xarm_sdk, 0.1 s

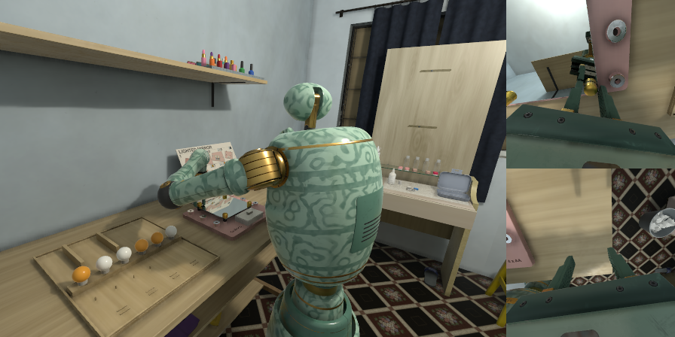R 457 -305 144, 0 -1 -100, 34 -94 1, 62. L 544 180 56, 1 0 -100, 18 98 1, 30. Base. Camera -356 683 500, 71 -65 -26, -67 -74 5
right.set_servo_cartesian([457.3, -304.6, 143.7, 179.6, 0.0, 19.9])
right.set_gripper_position(476)
left.set_servo_cartesian([544.2, 179.9, 55.6, 179.7, 0.8, 169.5])
left.set_gripper_position(229)
base.move(0.0, 0.0, 0.0)

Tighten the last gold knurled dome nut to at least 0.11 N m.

right.set_servo_cartesian([457.0, -304.8, 143.9, 179.6, 0.0, 19.9])
left.set_servo_cartesian([543.9, 179.3, 56.0, 180.4, 0.6, 198.0])
